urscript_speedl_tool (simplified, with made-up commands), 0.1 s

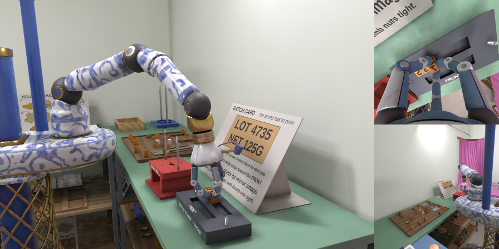R 63 359 845, 15 98 -9, -64 3 -77, 14, tips 0 -18 146, 8 4 142, -17 9 146. Base. Camera 422, -1 18 98, 100 3 0

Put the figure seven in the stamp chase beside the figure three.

speedl(in_tool([-0.009, -0.017, 0.026, -0.22, -0.13, -0.03]), a=5)
rq_move(255)
set_thumb([0.000, 0.000, 0.000])
set_index([0.000, 0.000, 0.000])
set_middle([0.000, 0.000, 0.000])
set_base([0.000, 0.000, 0.00])
